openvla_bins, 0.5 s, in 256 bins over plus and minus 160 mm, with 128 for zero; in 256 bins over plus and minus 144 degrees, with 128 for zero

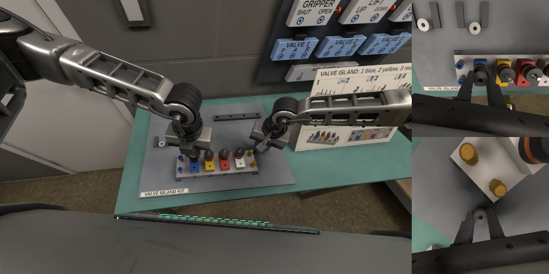R 210 46 539, 0 54 84, -91 -35 23, 24. L -41 51 435, 0 54 84, 99 12 -8, 24. Base. Head 4 57. Camera 1325, 0 -54 -84

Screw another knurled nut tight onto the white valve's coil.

128 128 128 128 128 128 3 128 128 128 128 159 176 0 128 128 128 128 128
